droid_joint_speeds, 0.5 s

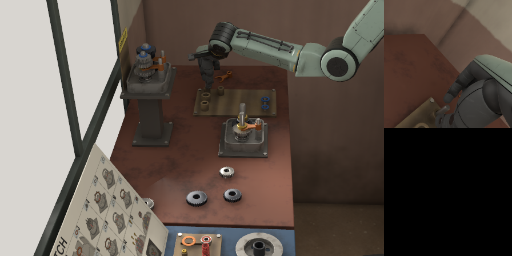R joints -2 23 75 -35 -71 54, 730 -85 63, 7 -9 -99, 65 -75 11, 11, tips 19 35 149, 21 78 150, 8 52 89, -14 48 80. Torso joints 757. Base. Camera -75 1550 1079, 39 -74 -55, -90 -44 -5

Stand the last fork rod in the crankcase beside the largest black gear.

[0.00, 0.00, -0.01, 0.00, 0.00, 0.00, 0.99, 0.000, 0.012, 0.001, 0.000, -0.011, 0.000, 0.000, 0.000, 0.000, 0.000, 0.000, 0.000, 0.000, 0.000, 0.000, 0.000]
